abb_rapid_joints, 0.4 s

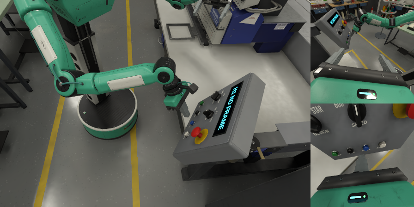R joints 56 18 -42 76 -148 81 25, 812 -149 1134, 55 9 -83, 15 -99 0, 0. L joints 49 39 -19 93 -74 84 -54, 643 216 1323, 14 -90 -41, -98 -8 -16, 110. Torso joints 828. Camera 922 -536 1728, -32 48 -82, 78 62 6
T_ROB_R: MoveAbsJ [56.3,17.8,-41.7,76.2,-147.9,80.5,25.2], vmax, fine, tool0;
T_ROB_R: g_MoveTo 0.0;
T_ROB_L: MoveAbsJ [49.2,38.8,-18.6,93.1,-74.5,84.1,-53.9], vmax, fine, tool0;
T_ROB_L: g_MoveTo 110.0;
Set_torso [828.0];

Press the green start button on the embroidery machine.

T_ROB_R: MoveAbsJ [59.6,13.8,-50.3,76.1,-147.8,80.9,34.3], vmax, fine, tool0;
T_ROB_L: MoveAbsJ [49.1,38.8,-18.7,93.1,-74.5,84.1,-54.0], vmax, fine, tool0;
